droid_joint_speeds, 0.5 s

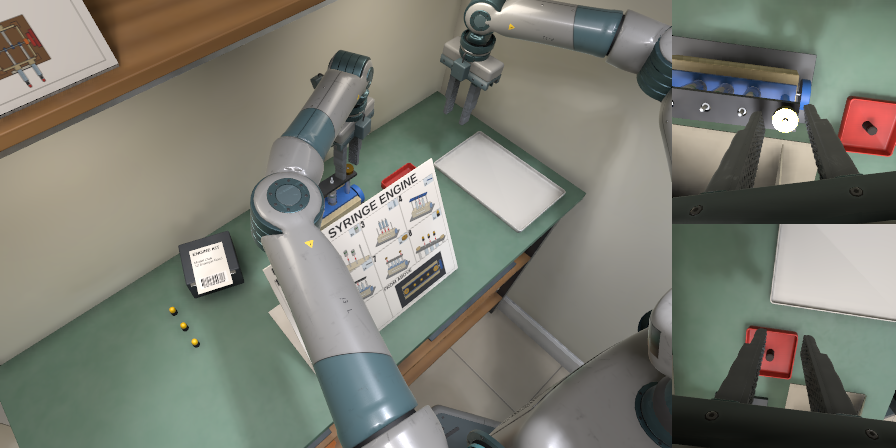R joints 108 38 -110 74 -74 85 -68, 719 -325 220, 0 0 -100, -98 -18 0, 38. L joints 96 1 -96 53 -82 89 -102, 736 -34 175, 0 0 -100, 45 -90 0, 44. Torso joints 685. Base. Camera 138 333 977, 49 -27 -83, -49 -87 0

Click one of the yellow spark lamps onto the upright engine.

[0.00, 0.00, 0.00, 0.00, 0.00, 0.00, 0.00, 0.70, 0.09, 0.06, 0.04, 0.05, 0.05, 0.08, 0.06, 0.75, 0.000, 0.000, 0.000, 0.000]
